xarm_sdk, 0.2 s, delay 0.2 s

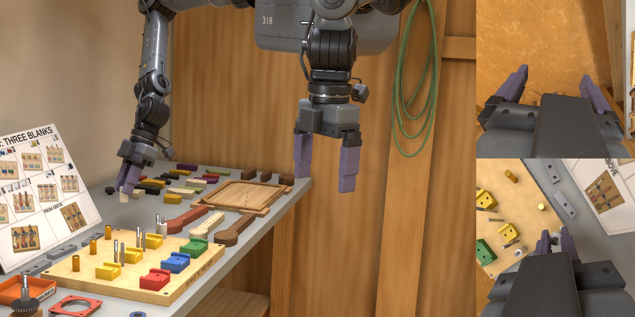R 298 -364 995, 43 7 -90, 18 -98 1, 21. L 317 378 1194, 0 0 -100, 0 -100 0, 94. Base. Camera 1069 1159 1456, -58 -78 -22, -81 59 4
right.set_servo_cartesian([297.6, -364.0, 994.9, 179.6, -25.9, 10.6])
right.set_gripper_position(189)
left.set_servo_cartesian([316.9, 377.9, 1193.7, -180.0, 0.0, 0.0])
left.set_gripper_position(850)
base.move(0.0, 0.0, 0.0)

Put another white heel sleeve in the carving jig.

right.set_servo_cartesian([319.8, -263.6, 1002.1, 180.1, -26.0, 25.1])
right.set_gripper_position(0)
left.set_servo_cartesian([317.1, 378.0, 1193.9, -180.0, 0.0, 0.0])
base.move(0.0, -0.1, 0.0)
